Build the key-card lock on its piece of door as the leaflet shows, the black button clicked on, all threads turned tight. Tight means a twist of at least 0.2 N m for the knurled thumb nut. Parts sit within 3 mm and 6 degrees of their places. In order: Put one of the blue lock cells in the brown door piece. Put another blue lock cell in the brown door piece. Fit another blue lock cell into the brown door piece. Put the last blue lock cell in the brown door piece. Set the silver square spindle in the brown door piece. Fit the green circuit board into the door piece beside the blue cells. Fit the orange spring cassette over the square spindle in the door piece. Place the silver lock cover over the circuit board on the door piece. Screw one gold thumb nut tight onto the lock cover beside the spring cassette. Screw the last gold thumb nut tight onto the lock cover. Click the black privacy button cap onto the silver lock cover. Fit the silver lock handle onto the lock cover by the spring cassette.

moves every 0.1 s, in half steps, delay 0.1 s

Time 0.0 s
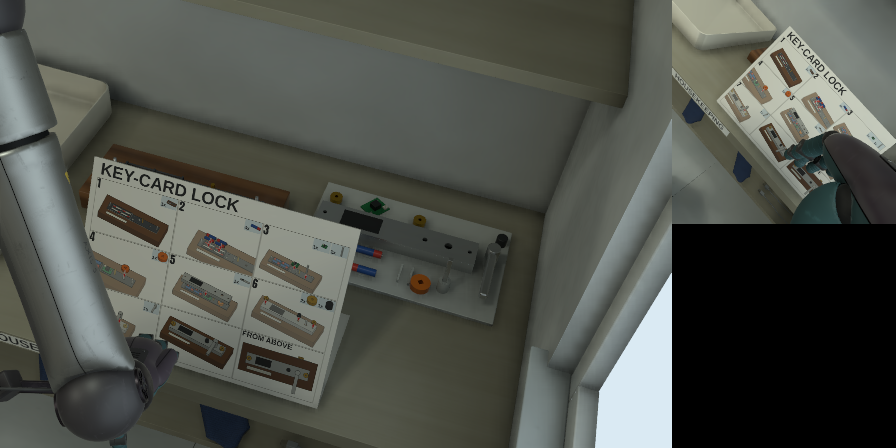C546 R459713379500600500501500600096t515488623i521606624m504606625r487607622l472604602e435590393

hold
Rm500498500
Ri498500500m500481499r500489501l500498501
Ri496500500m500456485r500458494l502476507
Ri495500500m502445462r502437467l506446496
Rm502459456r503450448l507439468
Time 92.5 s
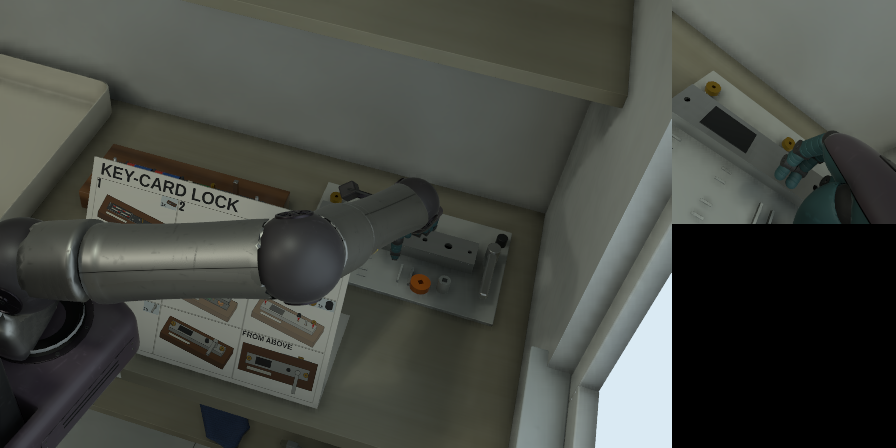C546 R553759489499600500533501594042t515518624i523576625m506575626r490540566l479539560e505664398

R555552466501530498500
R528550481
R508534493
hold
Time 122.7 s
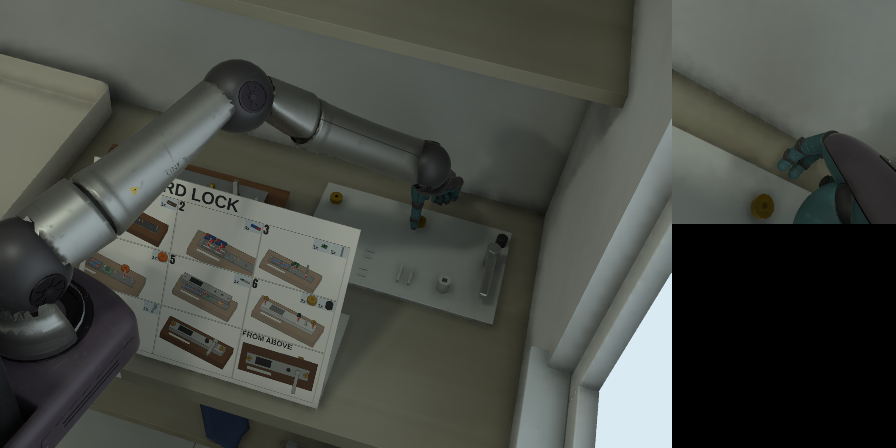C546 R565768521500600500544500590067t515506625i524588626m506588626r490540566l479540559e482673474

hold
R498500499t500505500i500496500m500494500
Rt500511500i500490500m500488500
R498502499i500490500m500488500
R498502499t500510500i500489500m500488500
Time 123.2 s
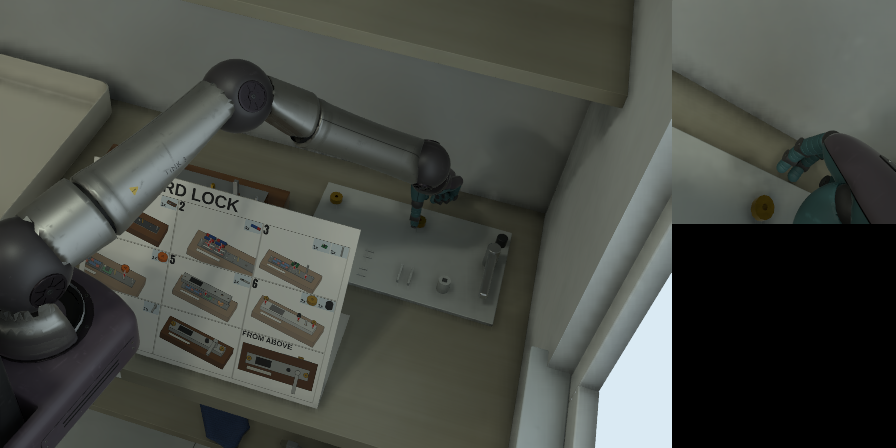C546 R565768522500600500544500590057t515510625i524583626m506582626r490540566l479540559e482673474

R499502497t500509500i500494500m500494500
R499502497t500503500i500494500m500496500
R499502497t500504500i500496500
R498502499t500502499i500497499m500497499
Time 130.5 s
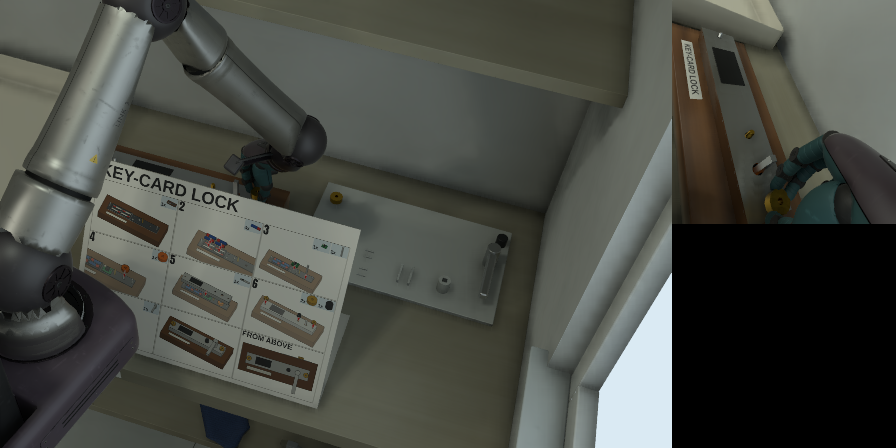C546 R488757514499600500452500587017t514530624i523562625m506562625r490543556l478542551e455637471

R501510498
hold
hold
R501498498
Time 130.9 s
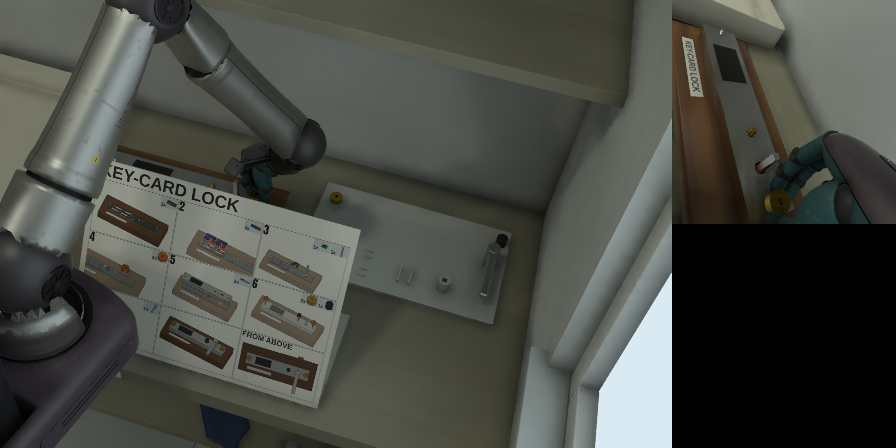C546 R488758514499600500451499587017t514530624i523562625m506562625r490543556l478542551e455638472

hold
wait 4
R500500496500520500500
R500500496500538500500
R500500496500556500500
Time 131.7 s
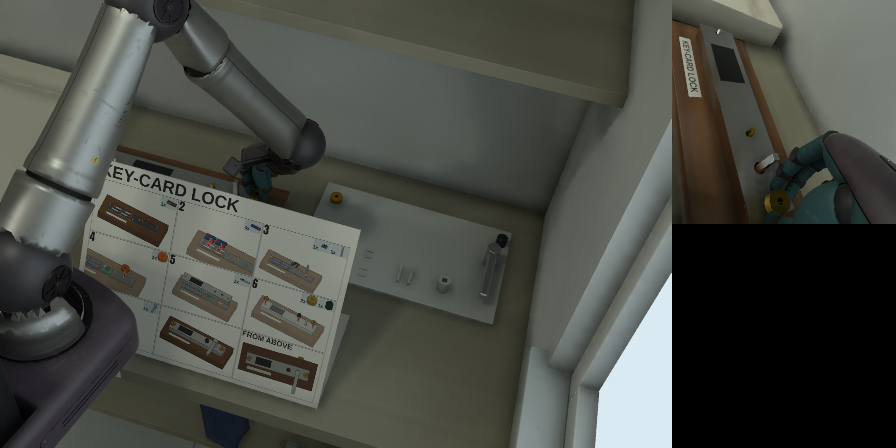C546 R488758514499600500455499589017t514530624i523562625m506562625r490543556l478542551e455637472

R500500496500562500500
R500500496500564500500
R500500496500566500500
R500500496500566500500
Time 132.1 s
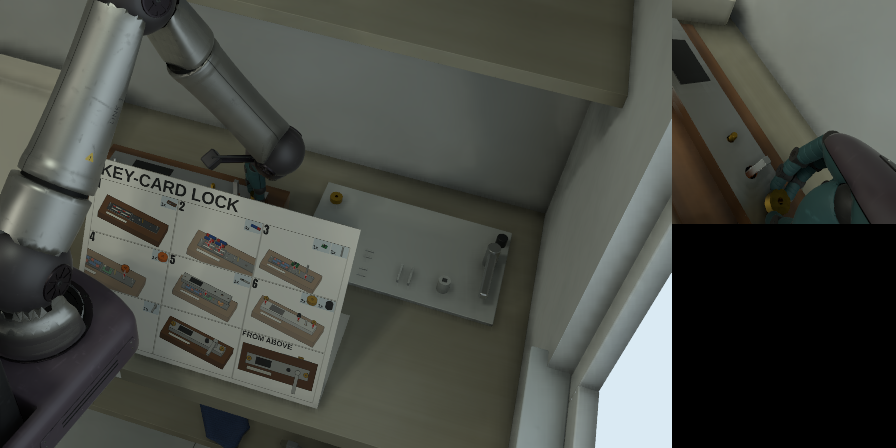C546 R488758514499600501486499599017t514530624i523562625m506562625r490543556l478542551e452634470

R499500497500566500500
R499500497500564500500
R500500496500564500500
R500500496500564500500
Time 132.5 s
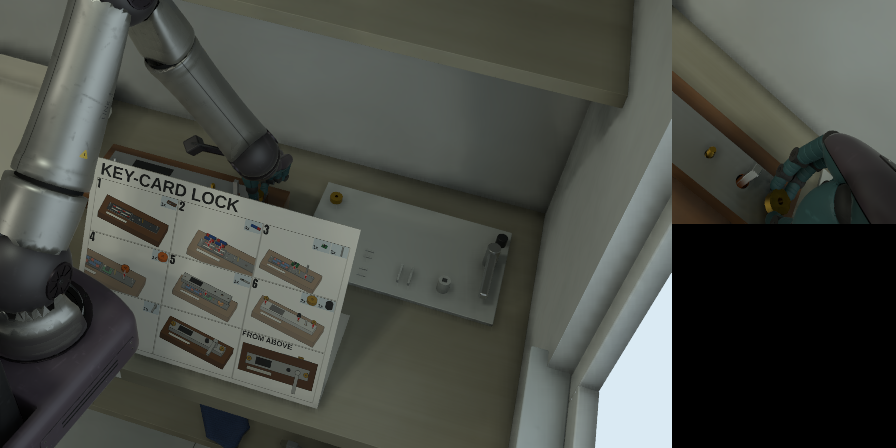C546 R488758514499600501521499598017t514530624i523562625m506562625r490543556l478542551e447631469

R500500496500562500500
R500500496500546500500
hold
hold
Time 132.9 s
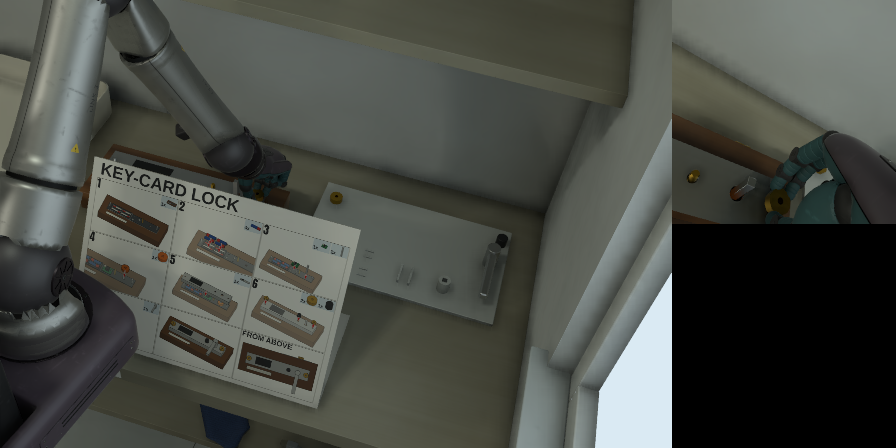C546 R488758514499600502549499587017t514530624i523562625m506562625r490543556l478542551e440630470

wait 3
Rt501508498i499495499m500496499
Rt500499500i500499500m500499500
Rt500498500i500502500m500502500
Rt500496500i500504500m500504500
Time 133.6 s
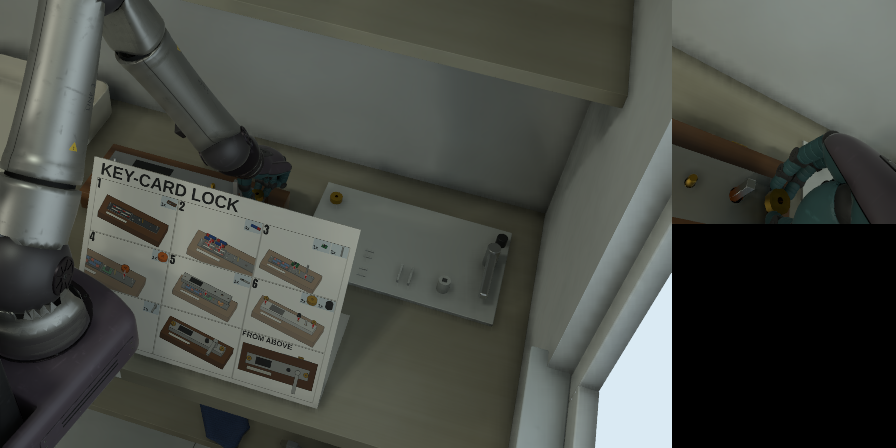C546 R488758514499600502552499586018t514530624i523563626m506563626r490543556l478542551e438630471

Rt500494500i500506499m500507499r500499502l500499501
Rt500496500i500506499m500506499r500498506l501497503
R500498500500500500500t501498500i500503500r500499504l501498505
Rm501501500r500497504l500499503
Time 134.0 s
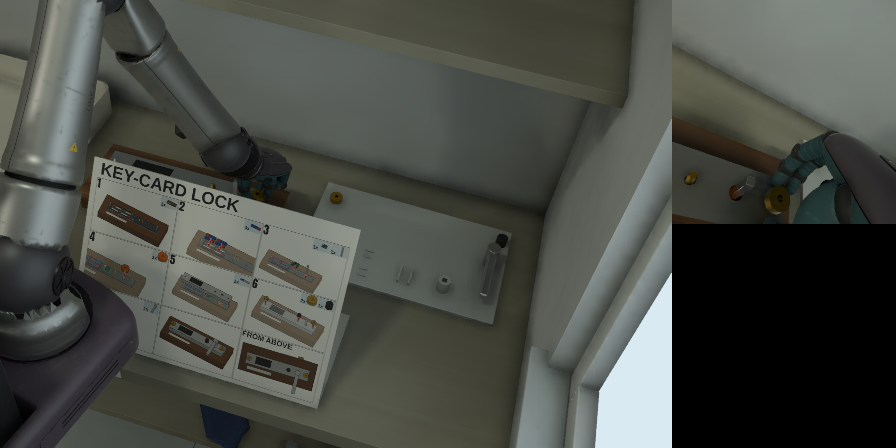C546 R488759514499600501552499586030t514524624i524569625m506569625r490542558l478540552e438630471

R500498500500492500500r500498504l500500502e504502502
R500500500500480500500r500499505l500500502e517502498
R501502498498466499500
R500504500498456499500l501500502
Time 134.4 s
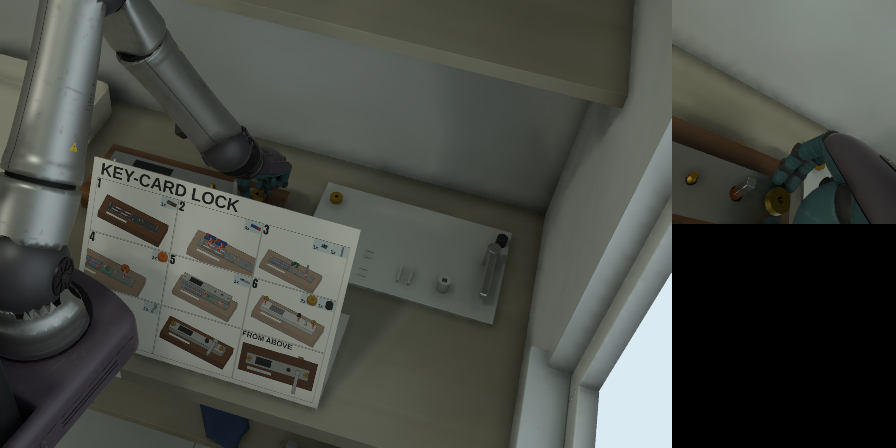C546 R488758514499600501549499587031t515524624i524570625m507570625r490540564l478539556e439630471

R501504503498460499500l501500502
R503502511500472500500
R499500515500486500500
R491500520l500500501
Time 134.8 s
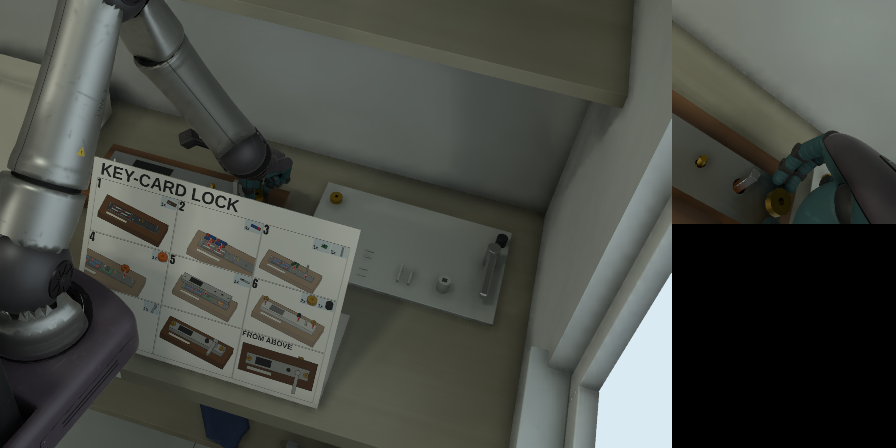C546 R488759515500600500530500595031t515524624i524570625m507570625r490540566l479539559e445631470

R485498524
R484498530
R491498534t502504500
R502498538t502506500
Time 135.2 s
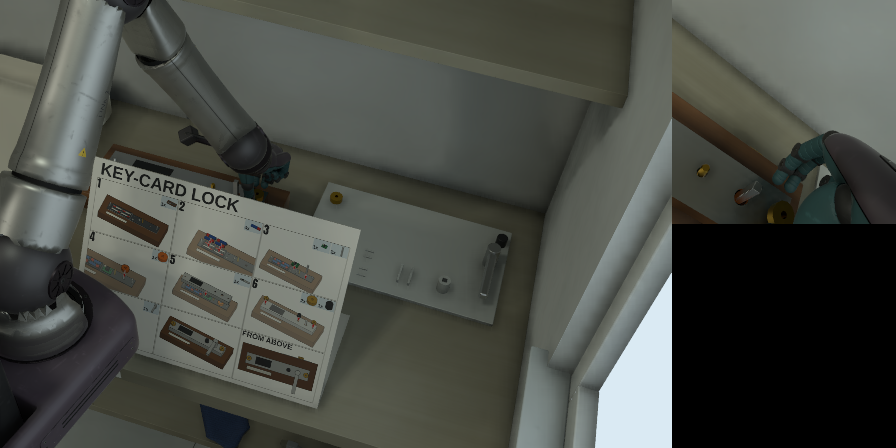C546 R487759518500600500528500596036t514519624i524570625m507570625r490540566l478539559e445631470

R519498533t501508500
R531498523t499510499
R538498509t497509499
R543498492t495506499
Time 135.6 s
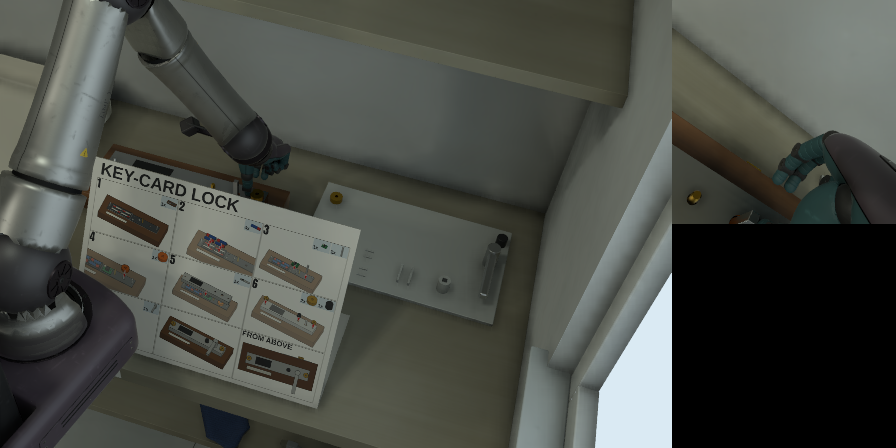C546 R487759524500600500528500596032t520523625i524570625m507570625r490540566l478539559e446632471

R537498474t493502499
R522500464t493498500
R507500458t494495500
R492500459t496492501
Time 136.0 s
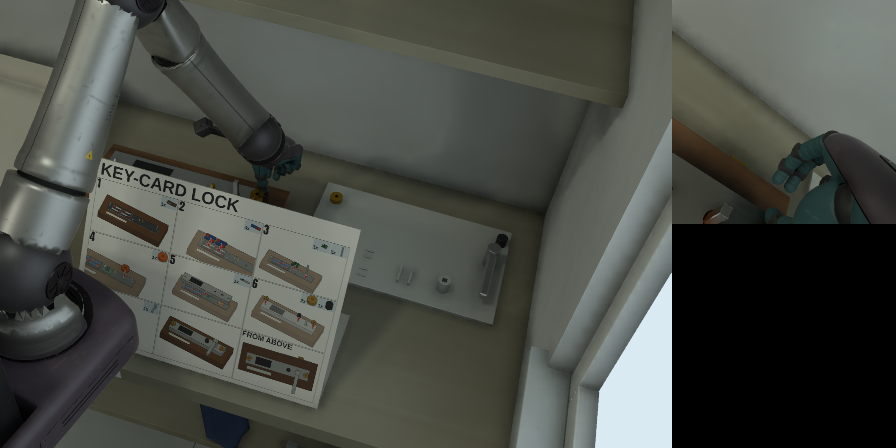C546 R493759522500600500528500596022t515533623i524570625m507570625r490540566l478539559e449633470

R481500467t498490502
R471500478t501489502
R465500493t503492501
R467500503t505495501
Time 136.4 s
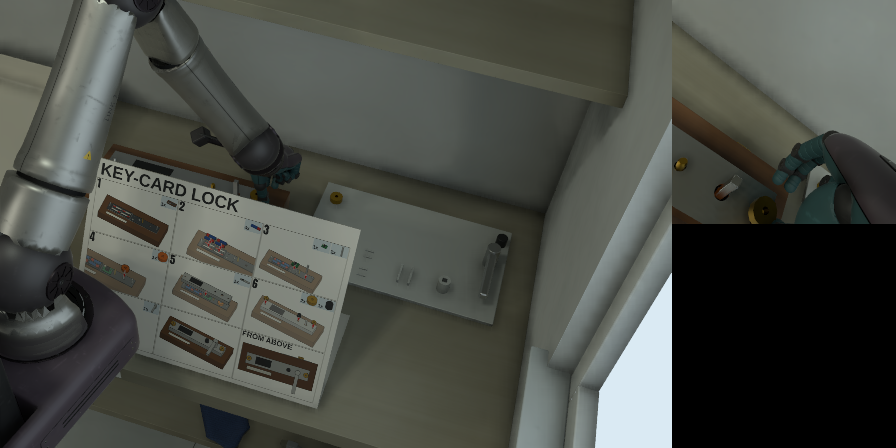C546 R491759517500600500528500596031t510524624i524570625m507570625r490540566l478539559e448631469

R472500514t506499501
R480498524t505501500
R491498529t504504500
R503498531t503506499
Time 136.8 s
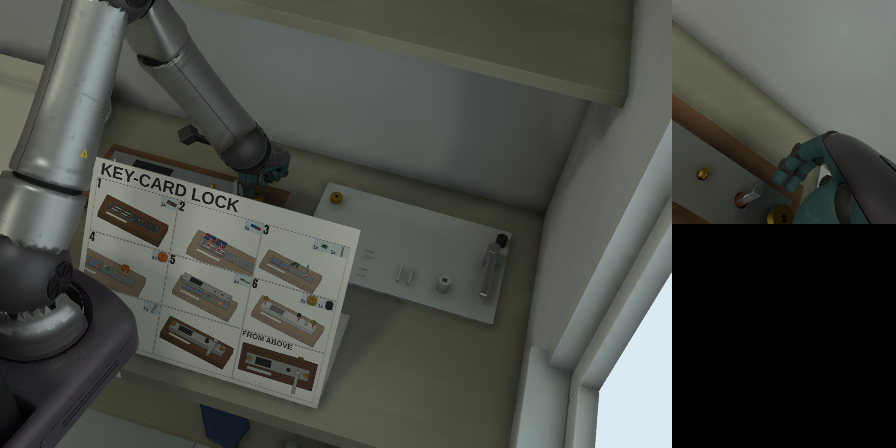C546 R487759519500600500528500596038t515517625i524570625m507570625r490540566l478539559e445631470

R516498529t501508499
R531498523t500509499e517512507
R538498509t498509499
R543498492t495507499
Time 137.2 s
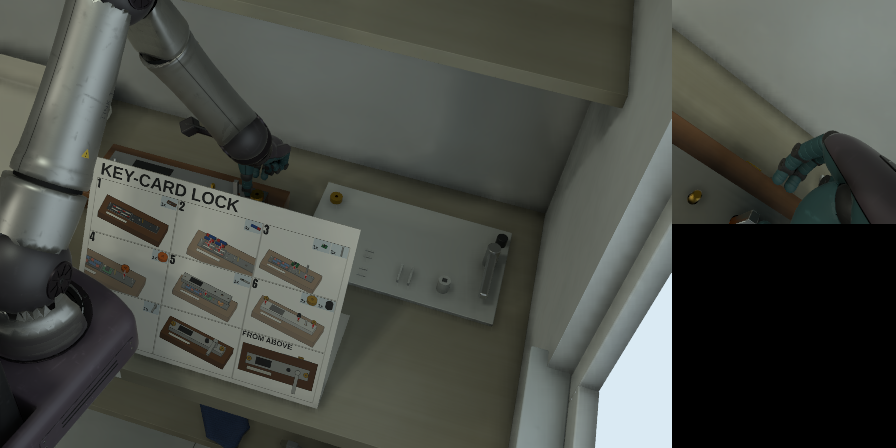C546 R487759524500600500528500596034t520521625i524570625m507570625r490540566l478539559e447632470

R537500474t493504499
R523500462t492500500
R507502458t493496501
R493502458t495493501
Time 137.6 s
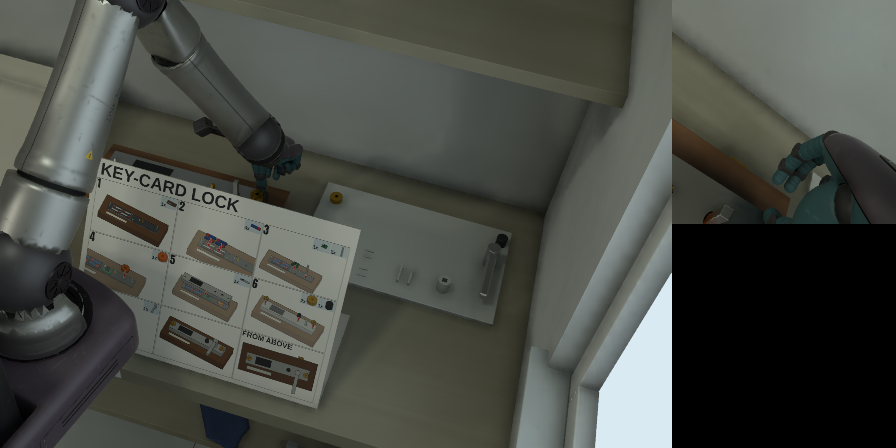C546 R493759522500600500528500596023t516532623i524570625m507570625r490540566l478539559e449632470

R482502465t498490502
R472502476t501488502
R467500489t503489502
R465500502t505492501
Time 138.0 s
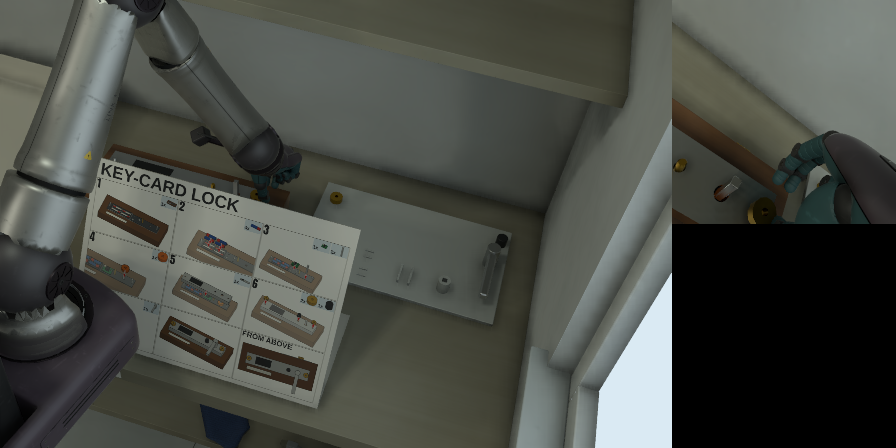C546 R492759517500600500528500596029t509526624i524570625m507570625r490540566l478539559e448631469

R470498513t507496501
R479498523t506501500
R491498529t504503500
R503500531t503505500
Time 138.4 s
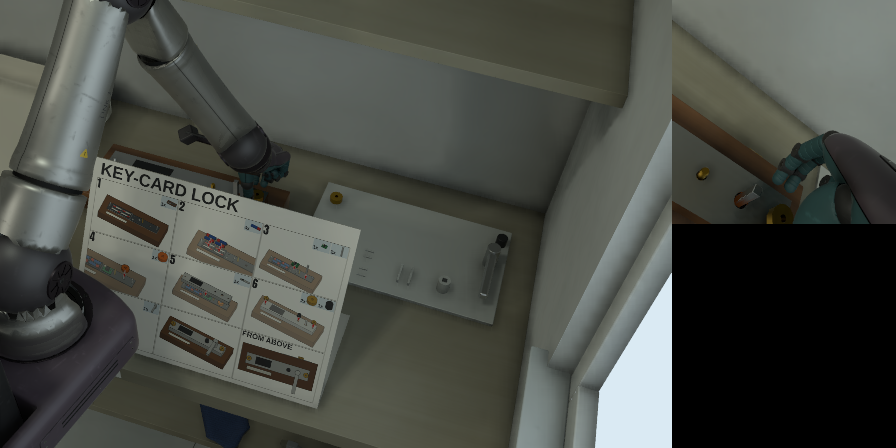C546 R487759519500600500528500596038t515517625i524570625m507570625r490540566l478539559e446631469

R518500530t501506499
R530500521t499508499
R537498507t497506499
R541498491t495505499
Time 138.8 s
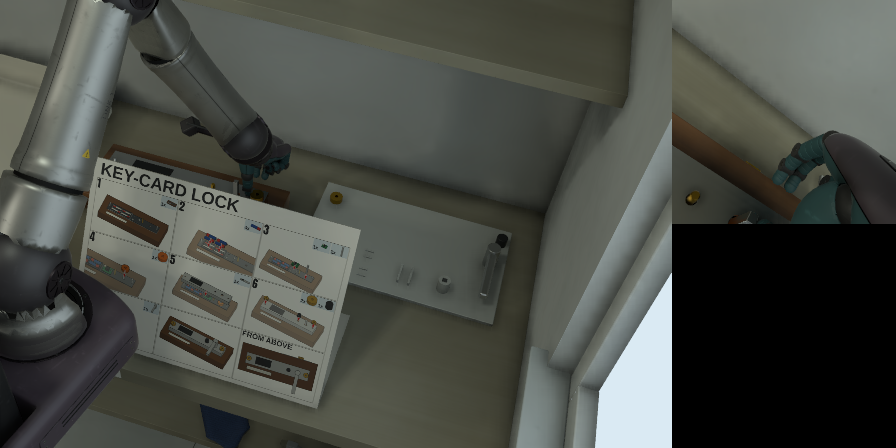C546 R488759524500600500528500596034t521521625i524570625m507570625r490540566l478539559e447632470

R537500474t493503500
R523500462t492499500
R505502457t493495501
R492500457t495492501
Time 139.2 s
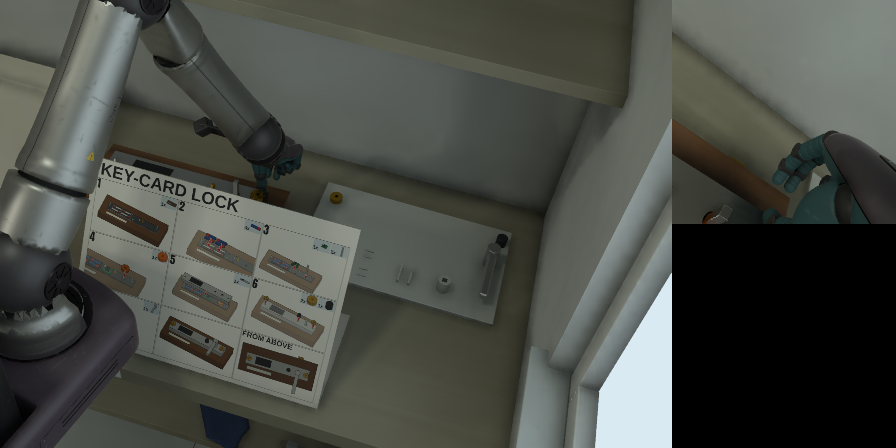C546 R493759523500600500528500596024t517531623i524570625m507570625r490540566l478539559e450632469

R481502464t497490502
R471500478t500490502
R466500486t503492501
R466500486
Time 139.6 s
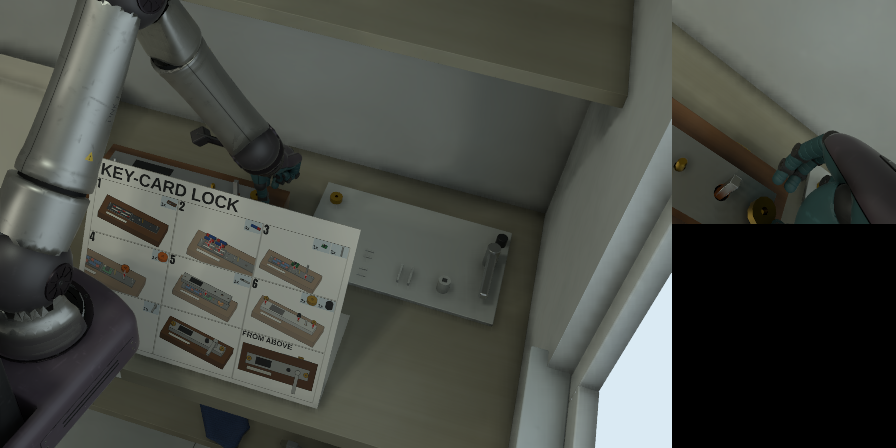C546 R491759517500600500528500596032t510523624i524570625m507570625r490540566l478539559e449631468

R476500485t505499500
R492500482t504502500
R504500484t502503500
Rt501503500
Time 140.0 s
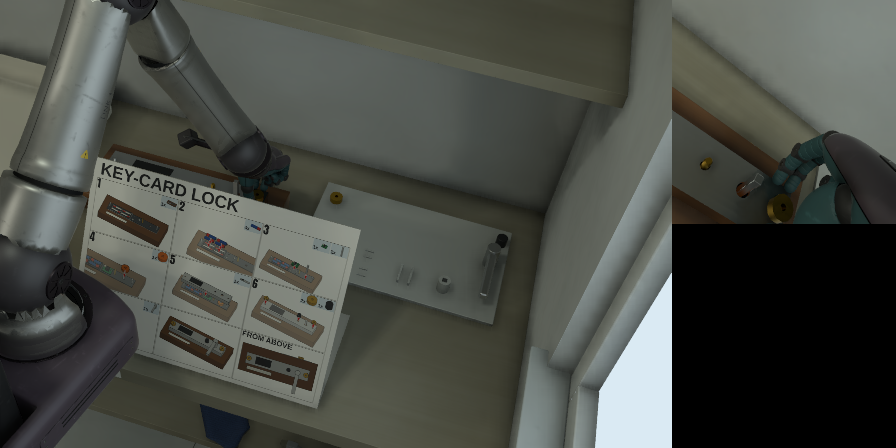C546 R487759515500600500528500596035t514520625i524570625m507570625r490540566l478539559e447630468

Rt500503500
R502498496
Rt500501500
hold
hold
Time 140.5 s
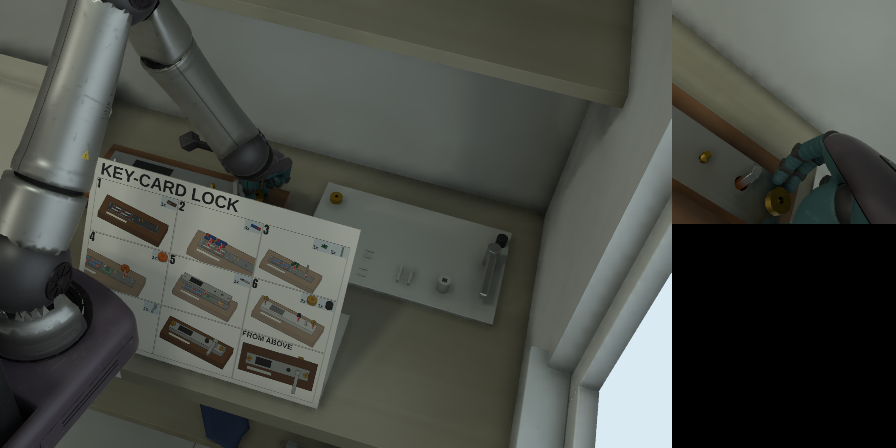C546 R488759514500600500528500596031t515524625i524570625m507570625r490540566l478539559e448630468

R502500505
R501498514e496506507
R496500520
R488498523
R486498526
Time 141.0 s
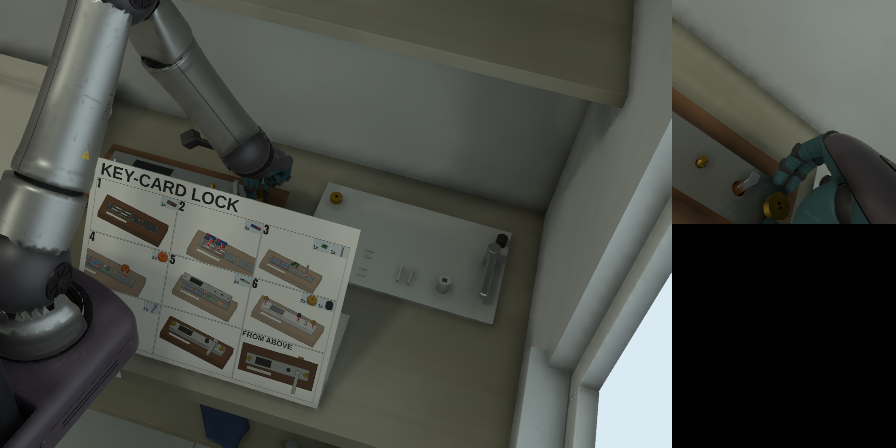C546 R488759516500600500528500596032t515523625i524570625m507570625r490540566l478539559e447630468

R487498532
R497498535t502505499
R510498537t502508499
R525498529t500510498
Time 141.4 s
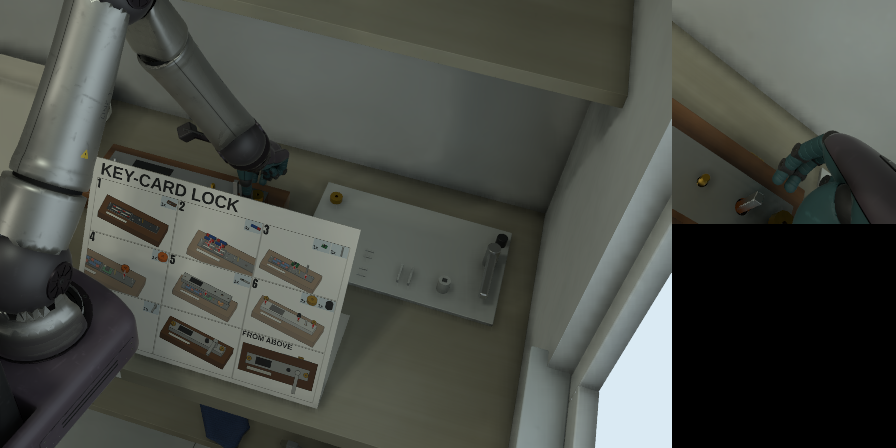C546 R486759520500600500528500596038t515517625i524570625m507570625r490540566l478539559e446631469

R535498519t498511498
R541498500t496509498
R541498483t494505499
R526500469t495501500
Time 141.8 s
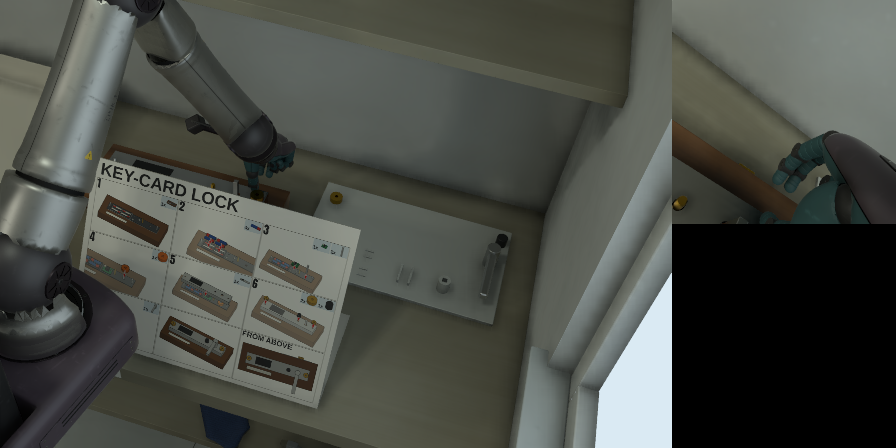C546 R490759524500600500528500596027t518528623i524570625m507570625r490540566l478539559e449632470

R511500463t497498501
R495498463t499495501
R485500465t501493501
R476500473t502490502
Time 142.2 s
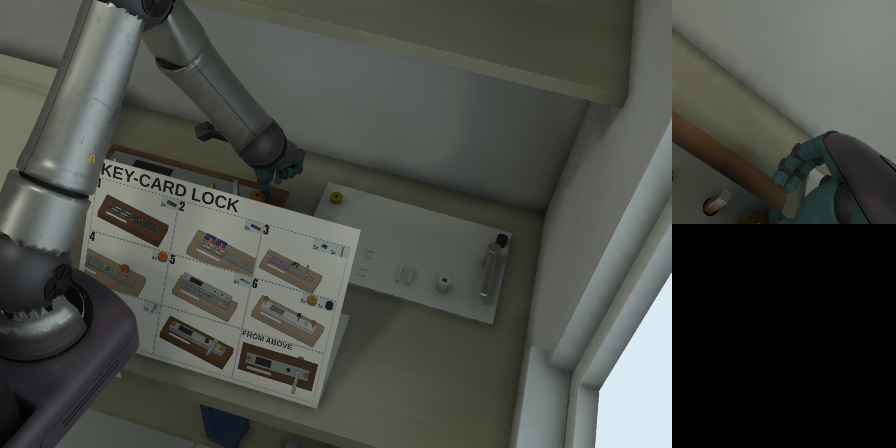C546 R493759520500600500528500596023t513532623i524570625m507570625r490540566l478539559e451632468

R469500486t504490502
R466500500t504492502
R465500511t506495501
R472498522
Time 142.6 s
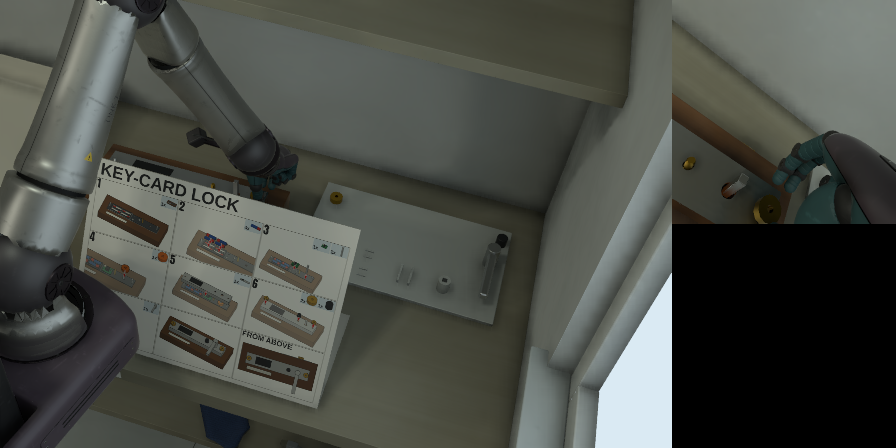C546 R490759517500600500528500596034t512521625i524570625m507570625r490540566l478539559e449630468

R482498529t505503500
R496498532t503504500
R511498531t501506499
R523498524t499506499
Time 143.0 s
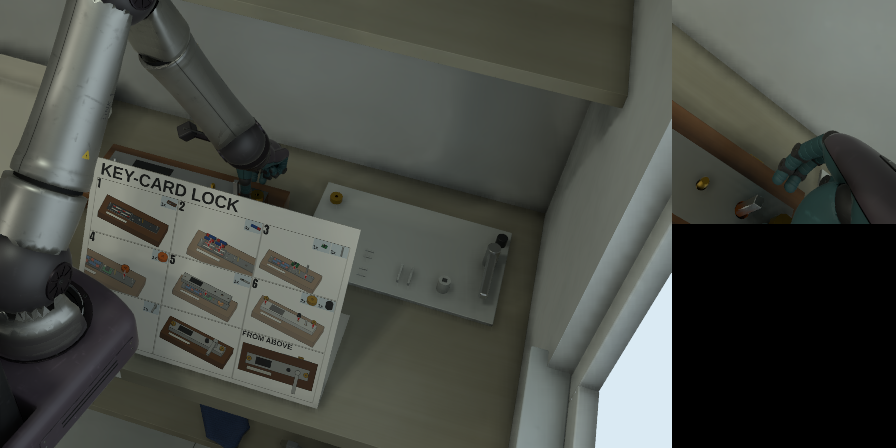C546 R486759521500600500528500596037t518518625i524570625m507570625r490540566l478539559e447631469

R534498516t497507499e520512504
R541498500t495505499
R541500483t493504499
R529500468t492501500
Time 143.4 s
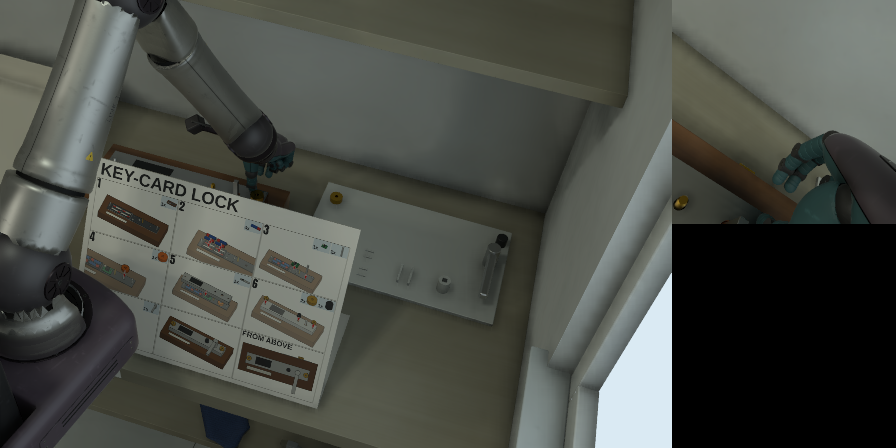C546 R490759525500600500528500596029t521526624i524570625m507570625r490540566l478539559e450632469

R513500459t493498501
R498500458t494495501
R487500461t497492501
R477502472t499490501
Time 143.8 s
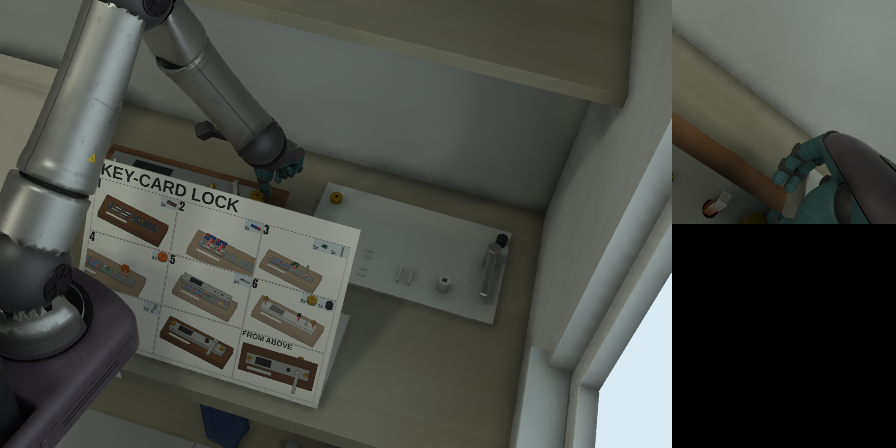C546 R493759520500600500528500596024t512532623i524570625m507570625r490540566l478539559e451631468

R470500484t502490502
R467500498t504492501
R466500509t505495501
R473500520t507499501
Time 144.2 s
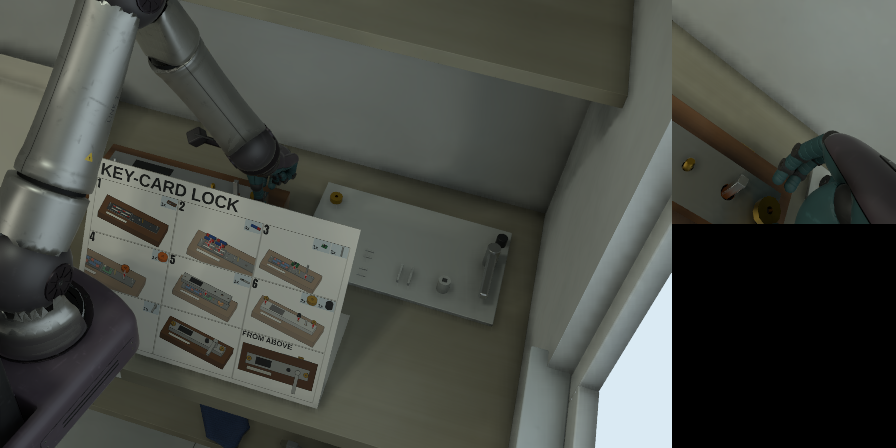C546 R490759517500600500528500596034t509521624i524570625m507570625r490540566l478539559e449630467

R483498527t505502500
R493498537t505506500
R505498541t504508499
R522498539t502511499
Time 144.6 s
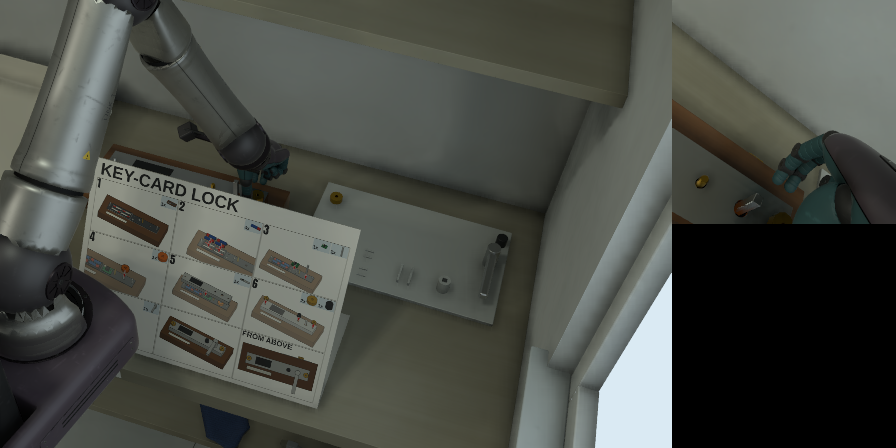C546 R486759520500600500528500596040t516515625i524570625m507570625r490540566l478539559e448630468

R541498529t499511499
R550498504
R549500481t498501500
R528498461t498498500
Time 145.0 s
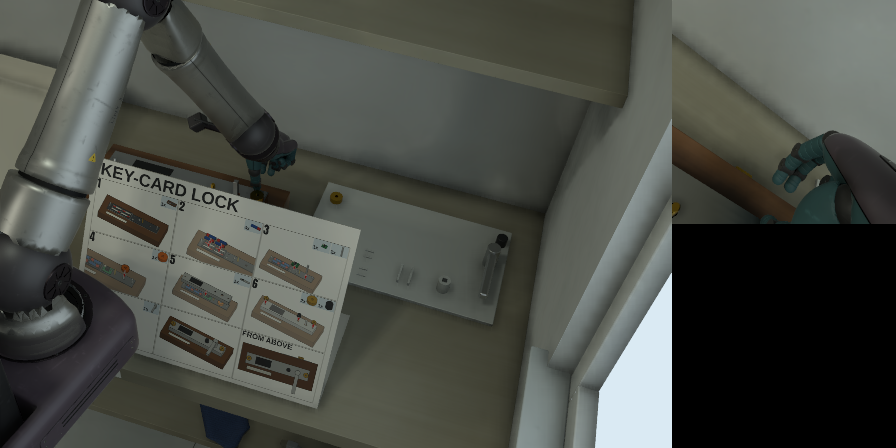C546 R491759526500600500528500596029t517526624i524570625m507570625r490540566l478539559e451632469

R503498452
R484498453
R478500461
R470500475
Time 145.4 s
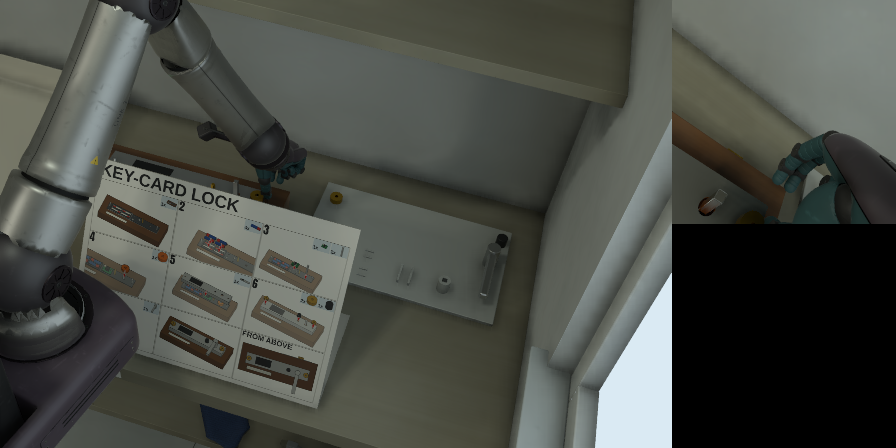C546 R494759520500600500528500596029t514527624i524570625m507570625r490540566l478539559e453631467

R467500485t502495501
R463500489t504495501
R464500487t506497501
R481500485
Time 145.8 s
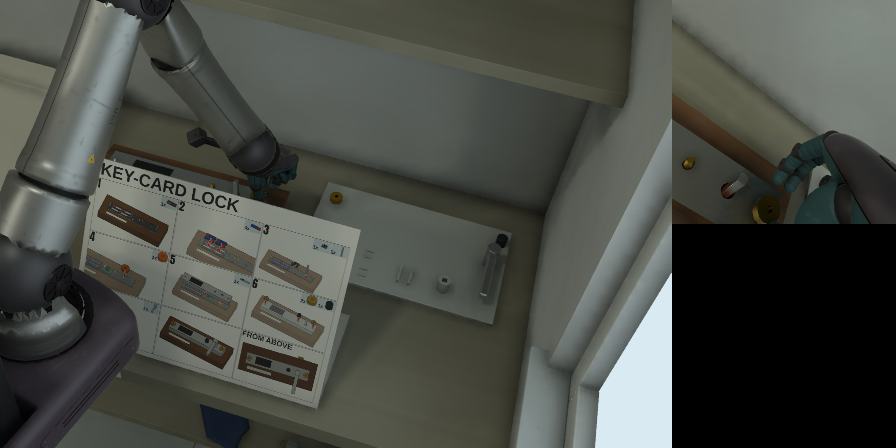C546 R490759517500600500528500596033t511522624i524570625m507570625r490540566l478539559e451630466

R497498485t503502500
R508498489t499502499
hold
hold
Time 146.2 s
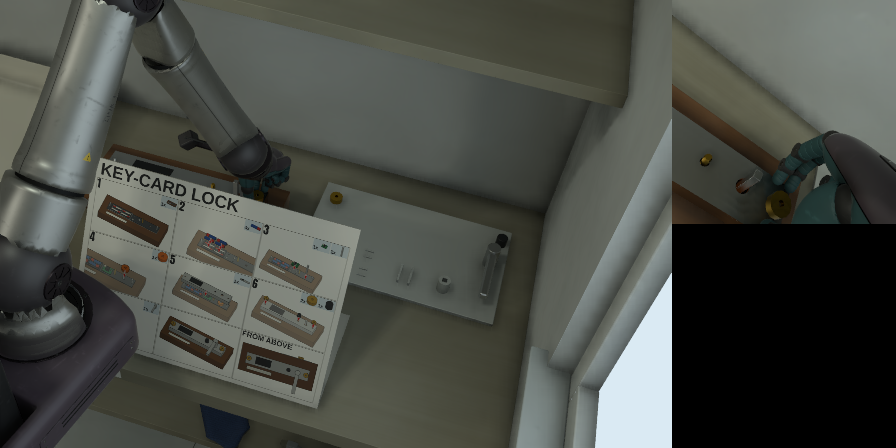C546 R488759515500600500528500596033t517523625i524570625m507570625r490540566l478539559e449629466

hold
hold
R500498504
R501498512e495506509
R494500519
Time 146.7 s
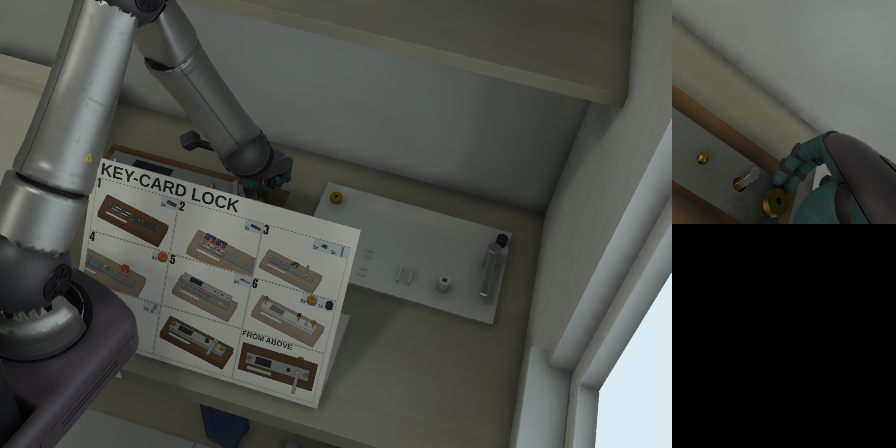C546 R488759515500600500528500596032t515523624i524570625m507570625r490540566l478539559e450629466

R488500523
R484500525t500501500
R487498532
R495498538t501506500
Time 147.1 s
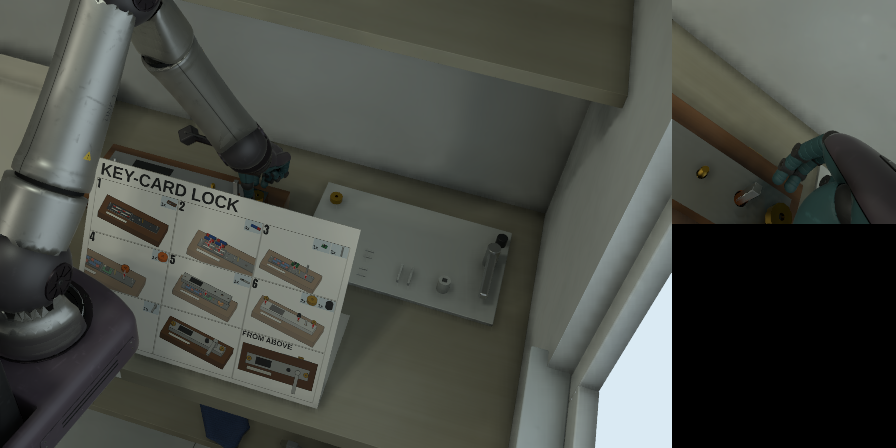C546 R487759518500600500528500596036t514519624i524570625m507570625r490540566l478539559e448630467

R506498544t501508500
R524498540t500510499
R543498530t498511499
R552498505
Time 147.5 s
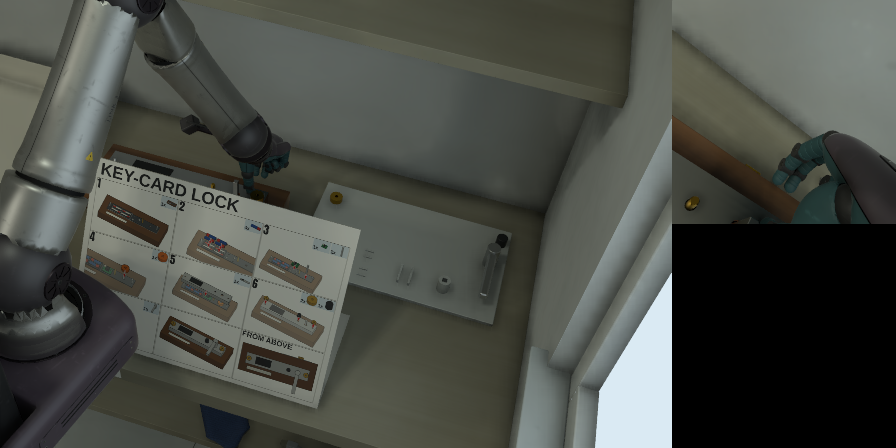C546 R488759525500600500528500596030t517525624i524570625m507570625r490540566l478539559e449631469

R549498481t499500500
R526498460t500497500
R503498452t500496500
R484498453
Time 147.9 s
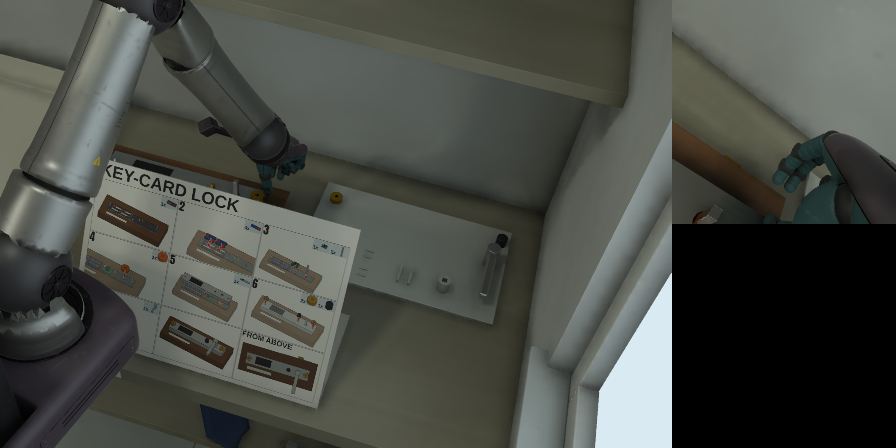C546 R494759523500600500528500596029t515526624i524570625m507570625r490540566l478539559e454632467

R477500463
R471500473t501496501
R467502482t503491502
R461500484t505487503
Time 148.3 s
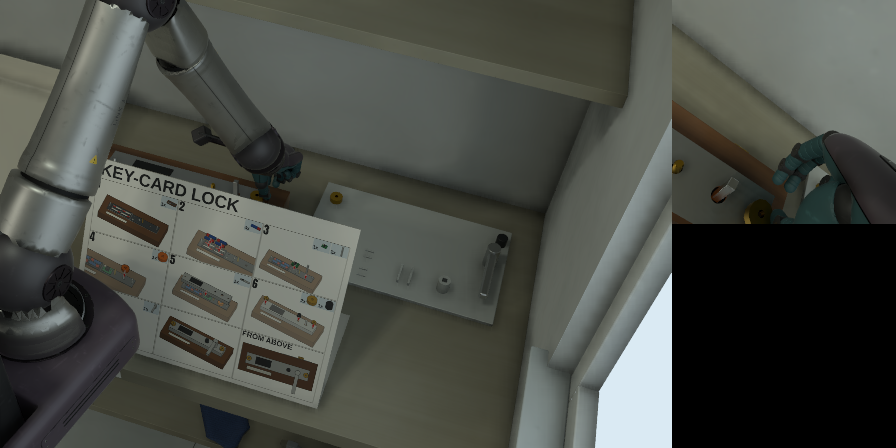C546 R492759518500600500528500596022t511533622i524570625m507570625r490540566l478539559e453630466

R461502484499498502500t508486503
R470500488500484500500t510491502
R489500492500466500500t504498500
R500498496500440500500t499503499e539512491
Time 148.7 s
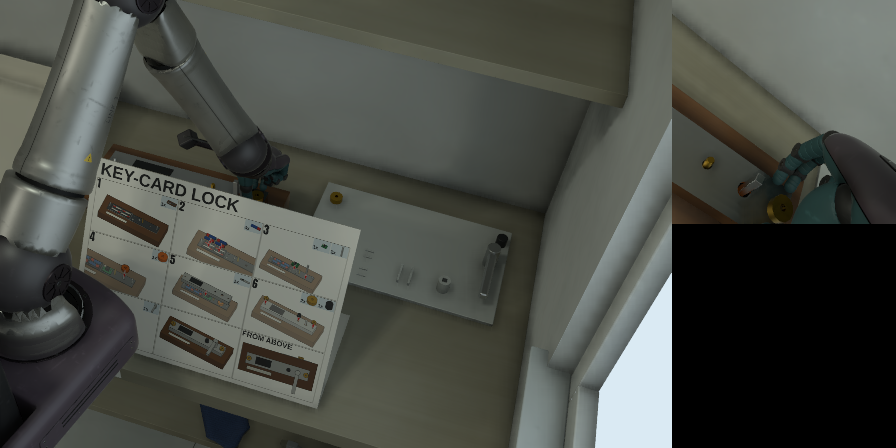C546 R487759516500600500524500597037t517518625i524570625m507570625r490540566l478539559e450629466

R505498496500420500500t498505499
R506500494500406500500t498504499
R506500489499402502500
R506500489499410502500t499501500
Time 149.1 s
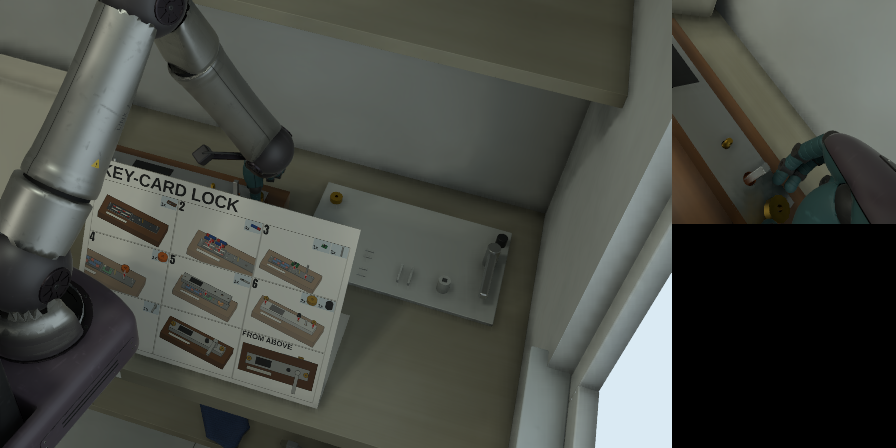C546 R487759516501600500483500599032t516523624i524570625m507570625r490540566l478539559e456631465

R507500488499422502500
R503500490499448502500
hold
hold
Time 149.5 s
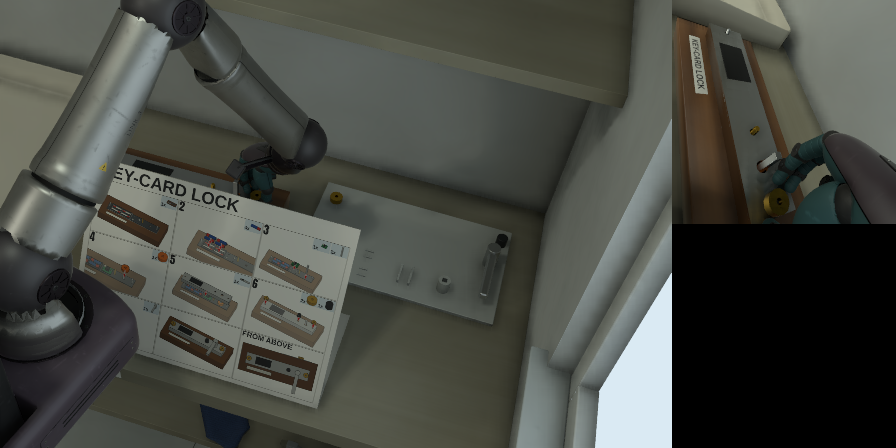C546 R488759514500600500447500585032t515523624i524570625m507570625r490540566l478539559e461636467

hold
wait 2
Rt500505500i500495500m500496500
hold
Rt500505500i500495500m500495500
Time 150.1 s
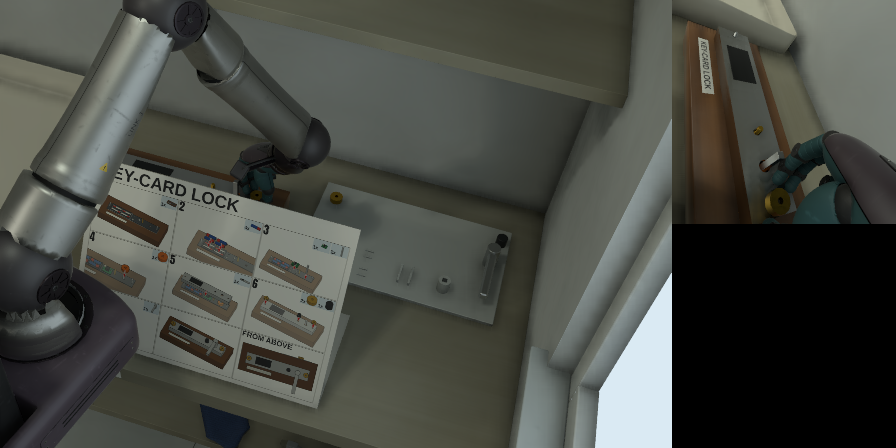C546 R488759514499600500444500583030t515524624i524569625m507570625r490540566l478539559e461637468

Rt500504500i500495500m500495500
Rt500504500i500495500m500495500
Rt500499500i500497500m500495500
Rt501513496i499494498m499494498r500500499l501500499
Rt503529489i498487495m499488494r500500497l501500497
